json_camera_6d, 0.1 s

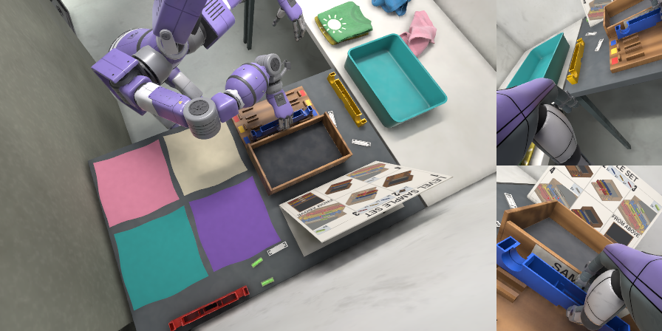R 130 -167 990, 3 43 90, 46 79 -40, 18, tips 15 29 124, 21 62 125, 4 62 125, -12 62 121. L 155 -549 1061, -4 32 95, -80 -58 16, 96, tips 15 12 123, 21 -106 124, 4 -106 125, -13 -107 122. Base. Camera 933, 4 -32 -95
{"right": {"position": [0.130, -0.167, 0.990], "rotation": [0.888, -0.428, 0.172, 0.460, 0.795, -0.396], "gripper": 0.018, "thumb": [0.015, 0.029, 0.124], "index": [0.021, 0.062, 0.125], "middle": [0.004, 0.062, 0.125], "ring": [-0.012, 0.062, 0.121]}, "left": {"position": [0.155, -0.549, 1.061], "rotation": [-0.605, 0.747, -0.274, -0.795, -0.584, 0.164], "gripper": 0.096, "thumb": [0.015, 0.012, 0.123], "index": [0.021, -0.106, 0.124], "middle": [0.004, -0.106, 0.125], "ring": [-0.013, -0.107, 0.122]}, "base": [0.000, 0.000, 0.000]}

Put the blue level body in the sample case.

{"right": {"position": [0.129, -0.168, 0.987], "rotation": [0.891, -0.418, 0.178, 0.453, 0.795, -0.404], "gripper": 0.003, "thumb": [0.014, 0.055, 0.114], "index": [0.020, 0.048, 0.120], "middle": [0.004, 0.054, 0.122], "ring": [-0.013, 0.059, 0.120]}, "left": {"position": [0.156, -0.548, 1.061], "rotation": [-0.605, 0.747, -0.274, -0.795, -0.584, 0.164], "gripper": 0.096, "thumb": [0.015, 0.012, 0.123], "index": [0.021, -0.106, 0.124], "middle": [0.004, -0.106, 0.125], "ring": [-0.013, -0.107, 0.122]}, "base": [0.000, 0.000, 0.000]}
